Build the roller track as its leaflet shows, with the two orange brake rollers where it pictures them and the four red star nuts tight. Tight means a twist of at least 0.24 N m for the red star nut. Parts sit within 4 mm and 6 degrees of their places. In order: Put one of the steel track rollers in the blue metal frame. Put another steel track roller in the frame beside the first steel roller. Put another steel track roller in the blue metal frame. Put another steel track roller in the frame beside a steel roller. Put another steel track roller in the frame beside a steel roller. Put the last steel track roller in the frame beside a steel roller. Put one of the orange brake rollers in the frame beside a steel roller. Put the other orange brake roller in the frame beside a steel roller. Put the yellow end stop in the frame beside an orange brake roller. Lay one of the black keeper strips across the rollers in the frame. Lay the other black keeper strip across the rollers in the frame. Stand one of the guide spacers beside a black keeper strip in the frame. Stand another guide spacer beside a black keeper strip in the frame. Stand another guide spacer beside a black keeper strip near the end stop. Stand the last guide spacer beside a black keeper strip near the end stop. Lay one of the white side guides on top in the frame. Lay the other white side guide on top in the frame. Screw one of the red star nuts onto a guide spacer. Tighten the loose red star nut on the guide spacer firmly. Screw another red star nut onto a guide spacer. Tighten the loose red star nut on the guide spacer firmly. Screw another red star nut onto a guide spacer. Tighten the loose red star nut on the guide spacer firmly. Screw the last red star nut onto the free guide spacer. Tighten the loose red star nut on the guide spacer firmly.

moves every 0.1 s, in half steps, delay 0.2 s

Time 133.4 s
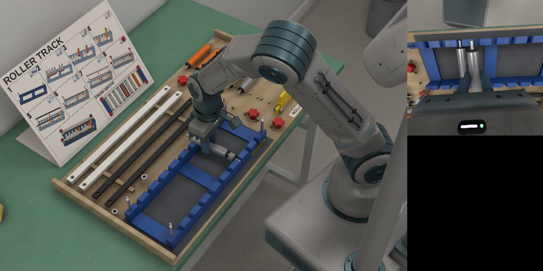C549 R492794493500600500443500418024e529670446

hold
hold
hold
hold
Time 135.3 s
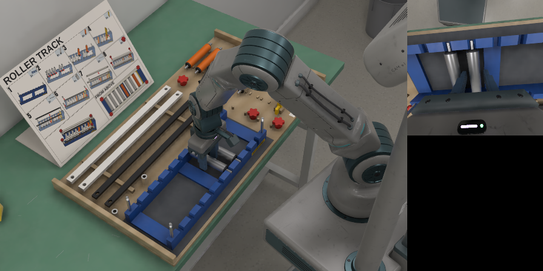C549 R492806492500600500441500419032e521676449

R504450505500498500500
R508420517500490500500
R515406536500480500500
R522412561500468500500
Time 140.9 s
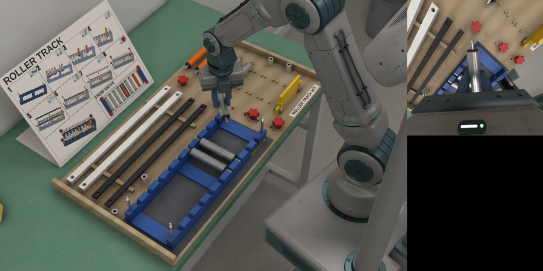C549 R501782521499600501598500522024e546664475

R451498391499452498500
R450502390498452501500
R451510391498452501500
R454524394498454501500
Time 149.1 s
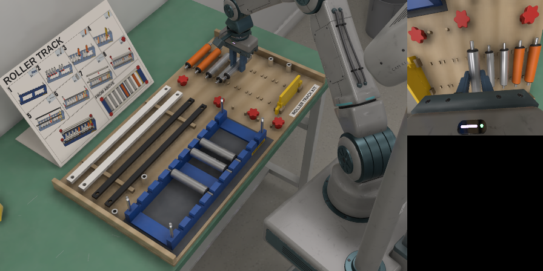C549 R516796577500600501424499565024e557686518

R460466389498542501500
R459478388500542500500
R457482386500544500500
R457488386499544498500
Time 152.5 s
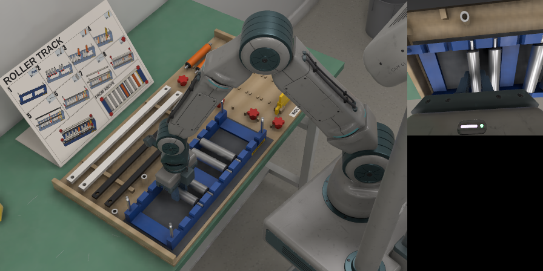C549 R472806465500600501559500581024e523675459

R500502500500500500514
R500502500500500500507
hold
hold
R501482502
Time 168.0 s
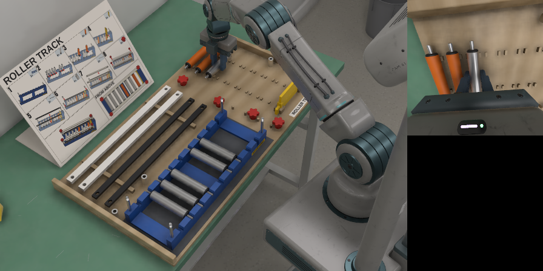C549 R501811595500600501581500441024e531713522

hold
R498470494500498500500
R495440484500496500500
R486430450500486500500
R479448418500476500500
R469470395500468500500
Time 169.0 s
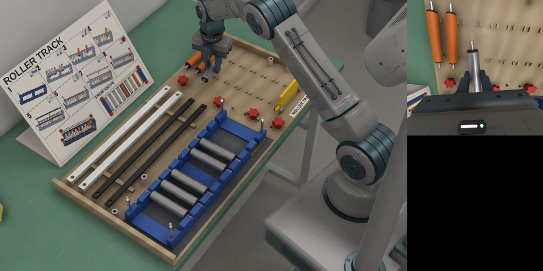C549 R496799578499600501590501456024e530694508

R469490388500466500500
R470492389500466500500
R470492389500466500500
R470492389499466498500
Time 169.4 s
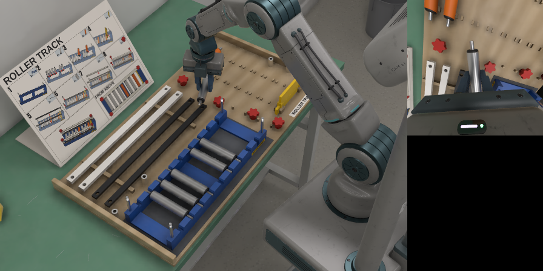C549 R490797556500600501598500479024e529684496

R470492389497466500500
R470492389500466500500
R471492388500466500500
R469492388500466500500
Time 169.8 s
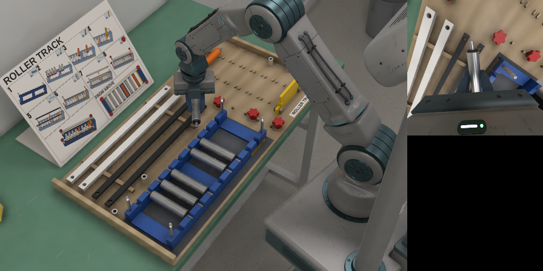C549 R483796531500600501600500505024e529678485

R470492389497466500500
R470492389499466498500
R470492389500466500500
R470492386500466500500
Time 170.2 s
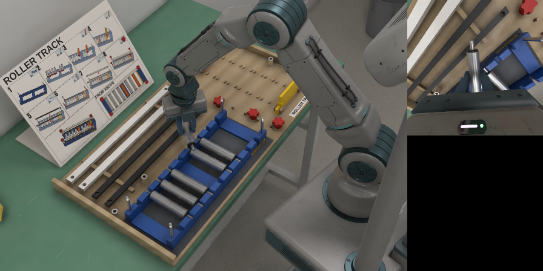C549 R476795508499600501596500529024e529674475

R470492389498466501500
R470492389498466501500
R470492389500466500500
R471492388500466500500
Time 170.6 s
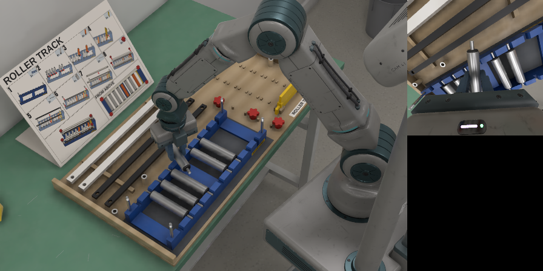C549 R470793486499600501586500551024e529672466

R470494389500466500500
R471504394500466500500
R473516400500470500500
R481530426500478500500
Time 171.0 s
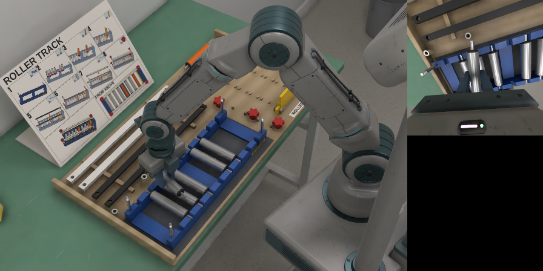C549 R464792464499600501572500570024e527672458

R490536457498486501500
R496526485
hold
hold
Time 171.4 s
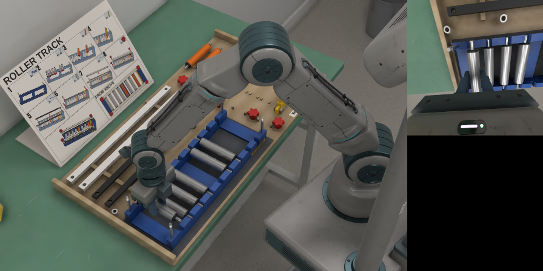C549 R460797448499600501559500580024e521676452

R500498500
hold
hold
hold
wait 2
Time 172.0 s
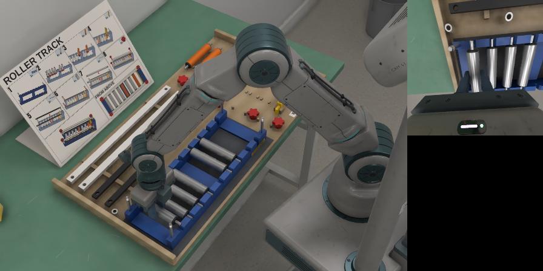C549 R459798448499600500559501581024e521676452

R503516500
R503532500
R503540500
R500532500
R500520500
hold
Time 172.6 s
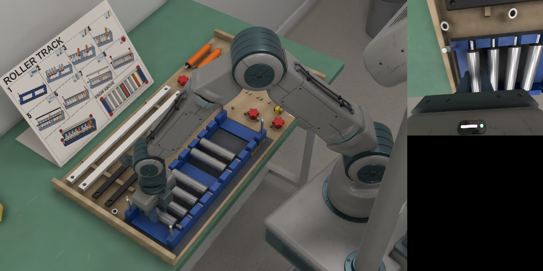C549 R459802448499600500559501581024e518679452

hold
R500502500502500499514
R500502500502500499507
R500500500500500500500
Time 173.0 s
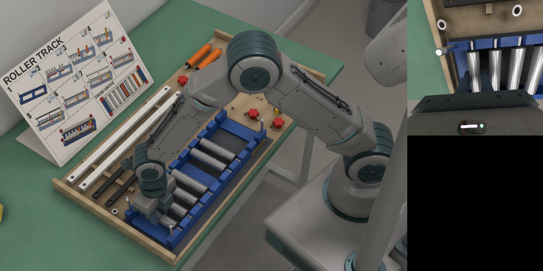C549 R459806448499600500559501581024e516680452

hold
R501494502
R501468502
R503438510500502500500
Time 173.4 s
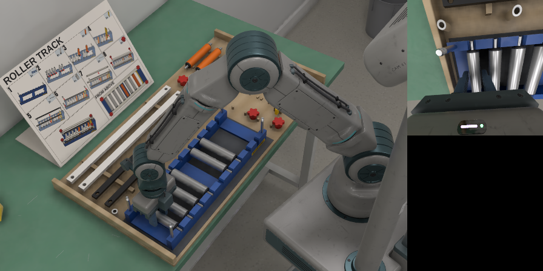C549 R459806448499600500559500581031e516680452

R509430541500512500500
R517446578500524500500
R522472604499532498500
R524488613500534500500
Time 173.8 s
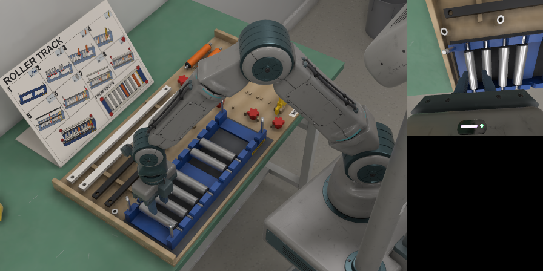C549 R461795453499600501563500578031e522675453

R525498617500534500500
R524502616500534500500
R525504617500534500500
R524504616500534500500
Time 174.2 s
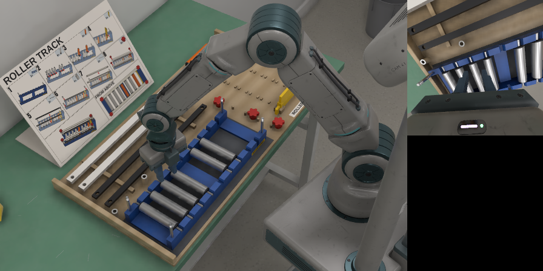C549 R466793475499600500579501561031e527672461

R525502617502534499500
R524502616502534499500
R524502616500534500500
R524502616500534500500
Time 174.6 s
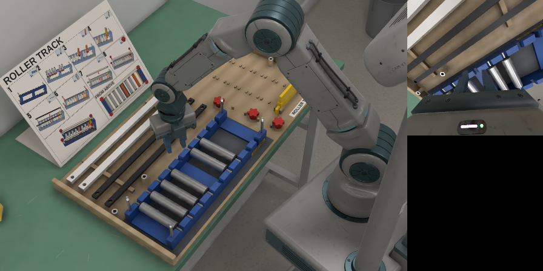C549 R470793496499600500590500543031e528673470

R525502617500534500500
R524502616500534500500
R524504616500534500500
R524502616501534502500
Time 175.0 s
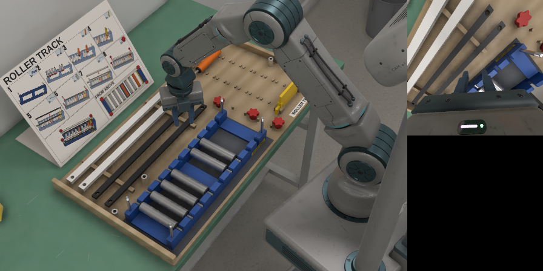C549 R475794519500600500598500521031e528676480

R524502616503534500500
R524502616502534499500
R525504617500534500500
R525504617500534500500
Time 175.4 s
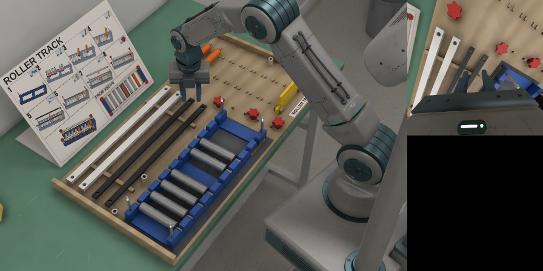C549 R480794542500600501600500497031e528682490

R525502617501534502500
R523502614501534502500
R524502616501534502500
R524502616500534500500
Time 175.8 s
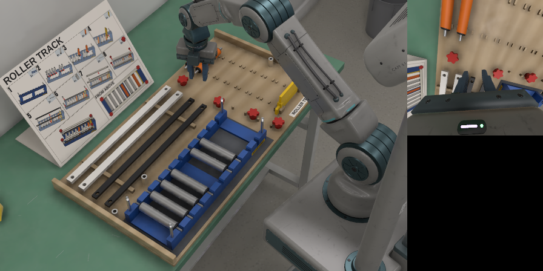C549 R486795568500600501596500471031e527691502

R524504616500532500500
R522510607500530500500
R517520583503524500500
R512526554503516500500
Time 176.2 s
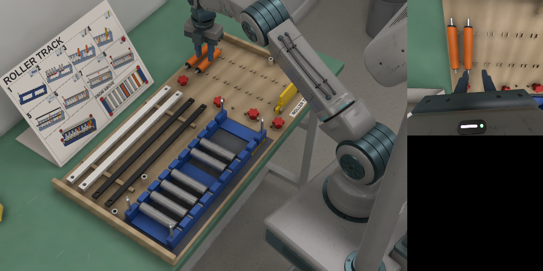C549 R491795588500600500588500452031e528705515

R505518526501508502500
hold
hold
hold
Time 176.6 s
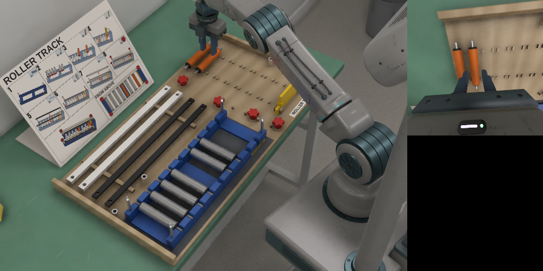C549 R494799601500600501581500441031e530718524

hold
hold
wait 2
R498526501
R497552500
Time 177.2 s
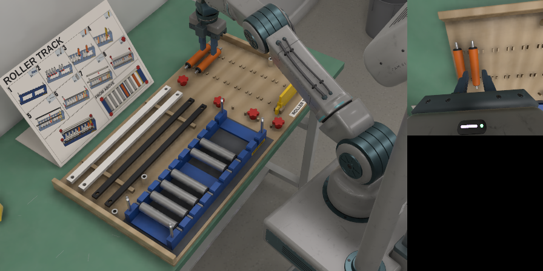C549 R493799601500600501581501441031e530718524

R499566498499502498500
R500552500
R500530500
hold
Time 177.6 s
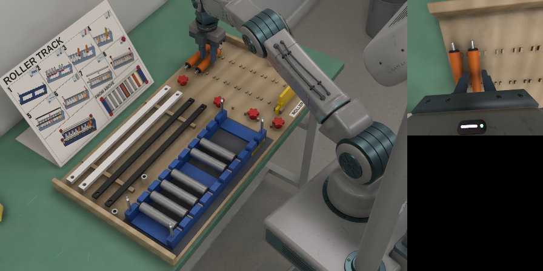C549 R493808601500600500581500441031e529722525

hold
R500498500501500502469
hold
hold
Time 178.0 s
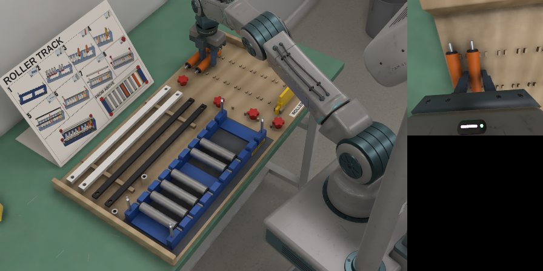C549 R493811601500600501580500441031e529725525

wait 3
R502468499
R502436493500502500500
R503410475500512500500
R506408449499524498500
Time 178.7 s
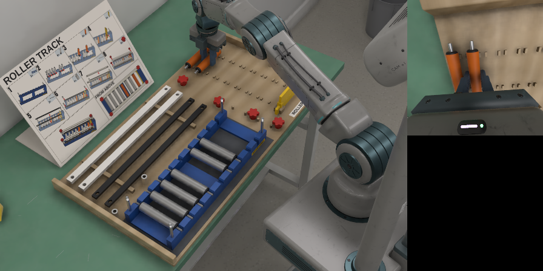C549 R493811601500600501580501441024e529723525

R511420426499536498500
R513436409500544500500
R516456397500550500500
R515466392500554500500
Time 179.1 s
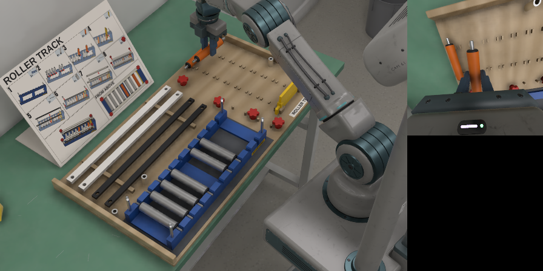C549 R494794594500600501574501432024e529705516

R515476389499556498500
R515482389499556498500
R517486388499554498500
R517488388500554500500
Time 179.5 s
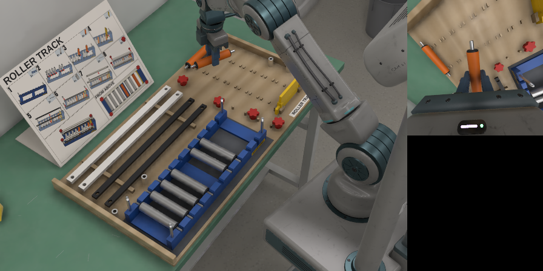C549 R497786571499600501541501409024e529687499

R517488388500556500500
R515488389499556498500
R515492389499556498500
R517500388499554498500
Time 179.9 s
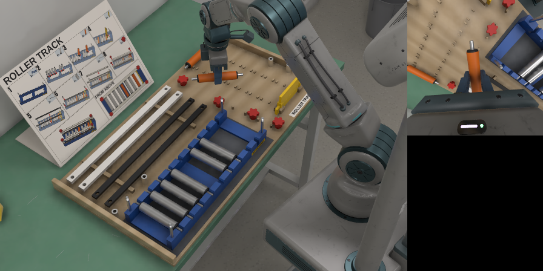C549 R500783549499600501504501400024e531675482

R517510388500554500500
R515522392500552500500
R513544406500546500500
R510562424498538501500
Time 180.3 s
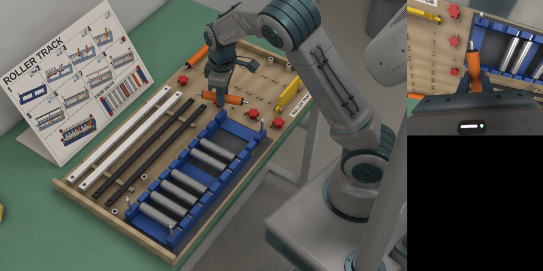C549 R503783529500600501471501404024e535668467

R507566454497524500500
R504554479499512498500
R504532495500504500500
hold
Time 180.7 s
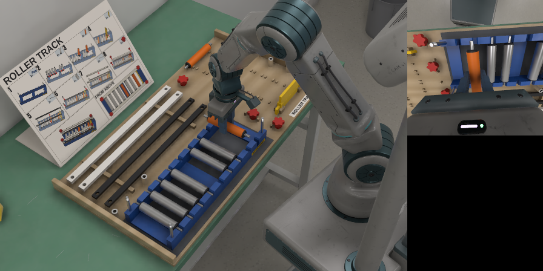C549 R505794511499600500443500418024e532668461

hold
hold
hold
hold
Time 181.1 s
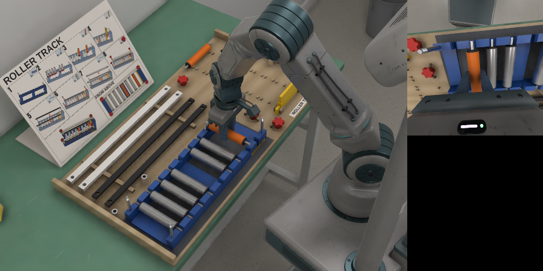C549 R505798510499600501441500419024e530670462

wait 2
R498516501
R500532500
R500540500
R500532500
R500518500
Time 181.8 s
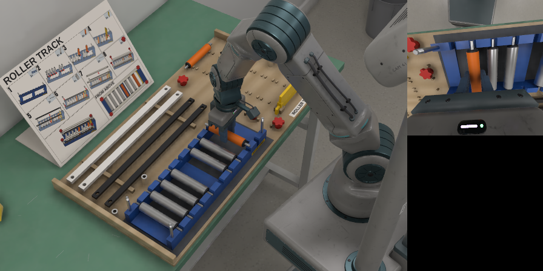C549 R505801510500600500441500419024e528672463

hold
R500500500
hold
hold
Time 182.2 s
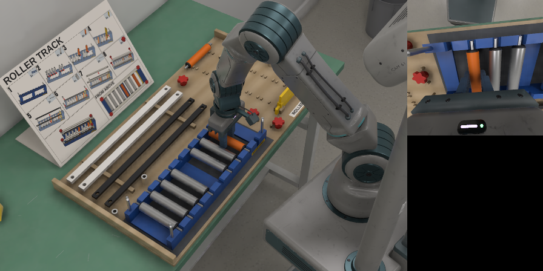C549 R505806510499600501441500419024e525674466

R500500500500500500515
R500500500500500500507
hold
hold
R501484502
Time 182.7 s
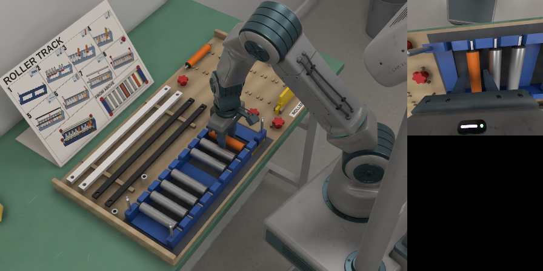C549 R505806510499600501441500419037e525674466

R499454506500498500500
R496424518500492500500
R493408536500482500500
R487414558501472502500
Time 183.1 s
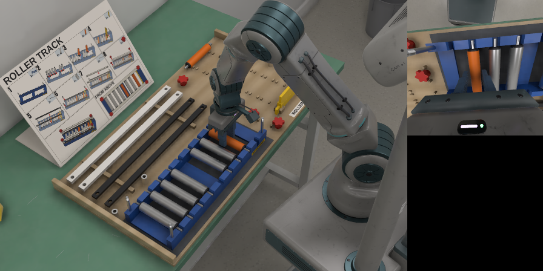C549 R505802511499600500442500419031e527672464

R484430581501462502500
R481452596503456500500
R476472607503450500500
R476490610504448502500
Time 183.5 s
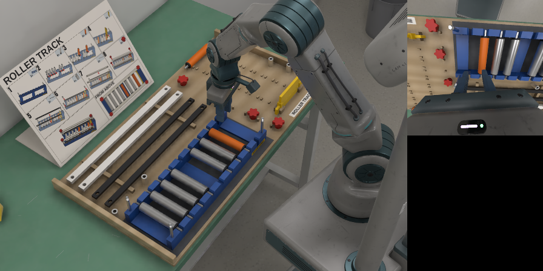C549 R503786521498600501457500410031e535667464

R479502613502448503500
R479510613502448503500
R477516611504448502500
R476522610504448502500
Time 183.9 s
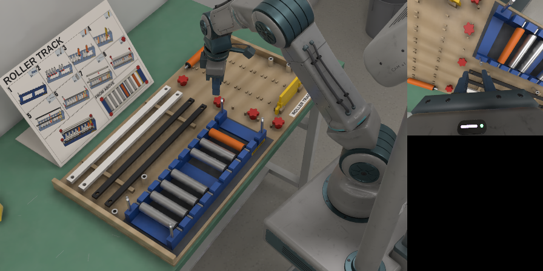C549 R499782543497600503490502400031e532673477

R475524608505448504500
R476526610505448504500
R476526610507448502500
R476526610506450501500
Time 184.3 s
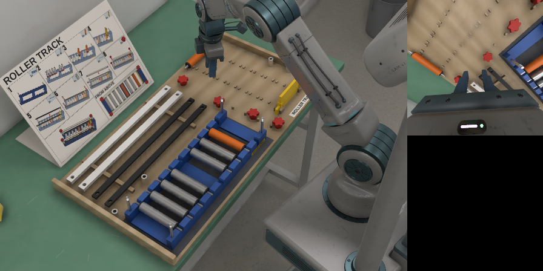C549 R494786565496600503526505404031e528683494

R476526610506450501500
R478526608506450501500
R476528607506450501500
R479532590506458501500
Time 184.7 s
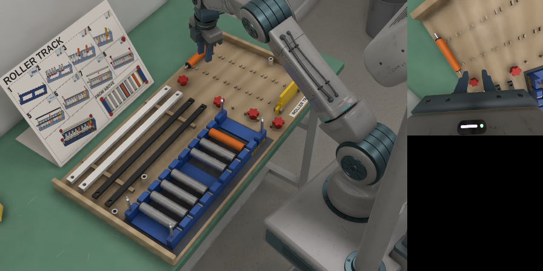C549 R490791587494600505558508419031e528699510

R485536562504472502500
R490528533504484502500
R494514512
hold
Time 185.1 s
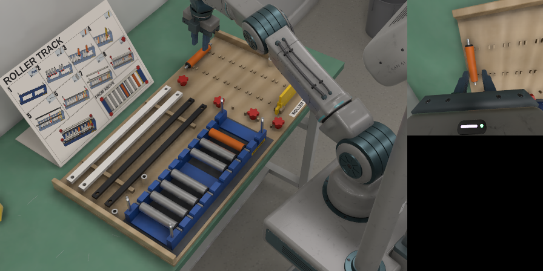C549 R487796604493600506578509438031e530720525

hold
hold
hold
hold
